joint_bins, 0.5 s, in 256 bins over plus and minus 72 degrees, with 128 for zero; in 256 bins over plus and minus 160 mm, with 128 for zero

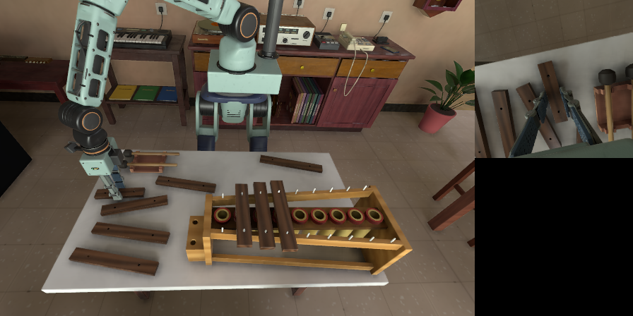R joints 53 60 14 87 -22 35 58, 427 -379 768, 0 -1 -100, -100 -7 0, 31. Torso joints 391. Base. Camera 882 -42 1376, -71 6 -71, 3 100 5

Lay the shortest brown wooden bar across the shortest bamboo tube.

129 123 130 130 128 131 128 43 128 128 128 128
